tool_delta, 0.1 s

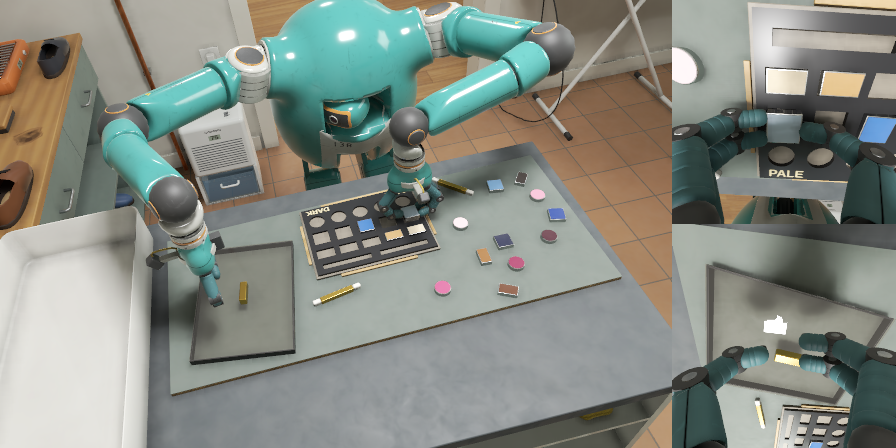R -307 791 578, 0 100 0, -37 0 93, 27, tips 0 -23 129, 12 21 130, -12 22 130. L 74 849 785, 1 100 0, -97 1 -23, 28, tips 0 23 129, 12 -22 130, -12 -22 130. Base. Camera 877, -7 74 67, 100 10 0

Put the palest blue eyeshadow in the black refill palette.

R500500500500500500500t500501500i500499500m500500500 L499500503500500500485t500496499i500504499m500504499 B500500500
